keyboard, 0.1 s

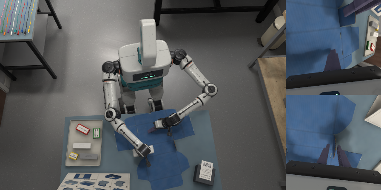R 33 1589 240, -2 99 12, -98 0 -21, 30. L 88 1613 390, -58 81 -12, -79 -59 -17, 0. Base. Camera 1654, 2 92 39, 100 -2 0

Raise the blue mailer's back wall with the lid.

R> s1 x30 L> d1 f10
